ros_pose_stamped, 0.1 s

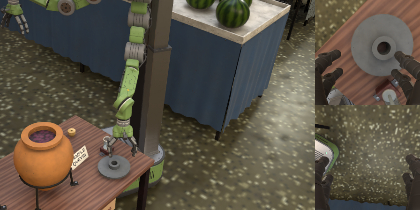R 522 -451 328, 6 4 -100, 56 -83 0, 126, tips 18 -74 147, 18 74 147, -18 74 147, -18 -74 147. L 275 497 79, 7 18 -98, 94 -33 1, 91, tips 18 54 147, 18 -53 147, -18 -53 147, -18 53 147. Base. Camera 936 1762 1344, -45 -69 -56, -87 49 10
right_pose: {position: {x: 0.5221, y: -0.4513, z: 0.3278}, orientation: {x: -0.955, y: -0.294, z: -0.033, w: 0.012}}
right_gripper: {position: 0.1261}
right_thumb: {thumb_x: 0.0184, thumb_y: -0.0738, thumb_z: 0.1467}
right_index: {index_x: 0.0184, index_y: 0.0736, index_z: 0.1467}
right_middle: {middle_x: -0.0184, middle_y: 0.0736, middle_z: 0.1467}
right_ring: {ring_x: -0.0184, ring_y: -0.0736, ring_z: 0.1467}
left_pose: {position: {x: 0.2752, y: 0.4966, z: 0.0786}, orientation: {x: -0.810, y: -0.577, z: -0.082, w: 0.055}}
left_gripper: {position: 0.0913}
left_thumb: {thumb_x: 0.0184, thumb_y: 0.0538, thumb_z: 0.1470}
left_index: {index_x: 0.0184, index_y: -0.0535, index_z: 0.1470}
left_middle: {middle_x: -0.0184, middle_y: -0.0535, middle_z: 0.1470}
left_ring: {ring_x: -0.0184, ring_y: 0.0534, ring_z: 0.1470}
base: {forward: 0.0000, left: 0.0000, turn_left: 0.000}

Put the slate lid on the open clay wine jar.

right_pose: {position: {x: 0.5223, y: -0.4512, z: 0.3278}, orientation: {x: -0.955, y: -0.294, z: -0.033, w: 0.011}}
left_pose: {position: {x: 0.2902, y: 0.5003, z: 0.0777}, orientation: {x: -0.846, y: -0.523, z: -0.088, w: 0.052}}
left_gripper: {position: 0.0917}
left_thumb: {thumb_x: 0.0184, thumb_y: 0.0540, thumb_z: 0.1470}
left_index: {index_x: 0.0184, index_y: -0.0538, index_z: 0.1469}
left_middle: {middle_x: -0.0184, middle_y: -0.0538, middle_z: 0.1469}
left_ring: {ring_x: -0.0184, ring_y: 0.0537, ring_z: 0.1469}
base: {forward: 0.0000, left: 0.0001, turn_left: 0.000}
